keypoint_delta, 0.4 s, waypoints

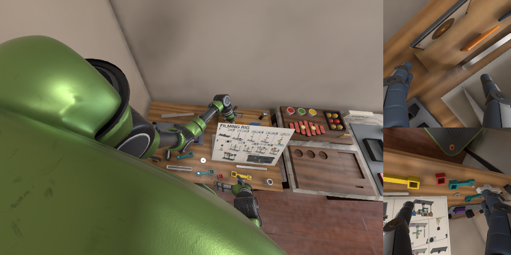R 201 828 71, -33 85 42, -93 -21 -29, 126, tips 0 -75 146, 12 74 147, -12 74 147. L 246 870 467, 13 98 17, 66 5 -75, 126, tips 0 75 145, 12 -74 147, -12 -74 147. Base. Camera 962, 0 90 43, 100 0 0

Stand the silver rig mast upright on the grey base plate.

R500500500i500500500m500500500 L506559528495498489433511413t500500500i500501500m500501500 B500500500
